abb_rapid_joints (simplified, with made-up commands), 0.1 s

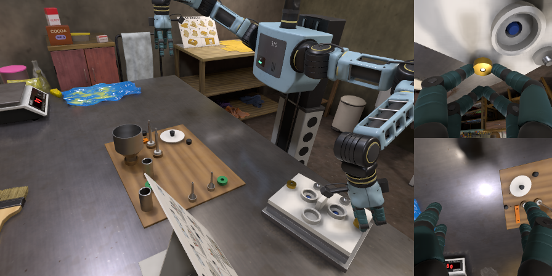R joints 123 30 -107 74 -63 99 132, 525 -169 334, 0 0 -100, 0 100 0, 112, tips 19 -66 131, 19 66 131, -19 66 131, -19 -66 131. L joints 77 112 -95 97 -106 90 -135, 187 657 89, -36 23 -90, -53 -85 0, 20, tips 20 18 129, 19 -19 131, -19 -4 131, -19 5 130. Torso joints 677. Base. Camera 727 911 578, -30 -79 -53, -94 34 4
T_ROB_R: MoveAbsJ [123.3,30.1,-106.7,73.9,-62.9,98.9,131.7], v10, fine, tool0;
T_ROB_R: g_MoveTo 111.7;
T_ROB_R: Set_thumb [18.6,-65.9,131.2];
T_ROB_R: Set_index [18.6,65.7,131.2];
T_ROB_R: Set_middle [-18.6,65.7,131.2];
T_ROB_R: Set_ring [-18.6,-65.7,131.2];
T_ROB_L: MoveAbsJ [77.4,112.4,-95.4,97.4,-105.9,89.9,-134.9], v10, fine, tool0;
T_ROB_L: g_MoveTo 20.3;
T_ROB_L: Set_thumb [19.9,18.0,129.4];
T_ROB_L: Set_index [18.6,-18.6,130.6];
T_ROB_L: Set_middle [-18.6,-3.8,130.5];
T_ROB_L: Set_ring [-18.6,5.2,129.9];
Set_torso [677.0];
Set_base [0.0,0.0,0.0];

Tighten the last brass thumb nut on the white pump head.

T_ROB_R: MoveAbsJ [123.1,30.2,-106.8,74.1,-63.0,98.6,131.7], v10, fine, tool0;
T_ROB_L: MoveAbsJ [80.0,112.1,-97.4,96.9,-106.4,90.8,-134.2], v150, fine, tool0;
T_ROB_L: g_MoveTo 5.2;
T_ROB_L: Set_thumb [18.7,-10.0,114.5];
T_ROB_L: Set_index [19.6,25.6,98.5];
T_ROB_L: Set_middle [-18.6,36.5,92.9];
T_ROB_L: Set_ring [-18.6,-32.9,94.6];
Set_torso [679.2];
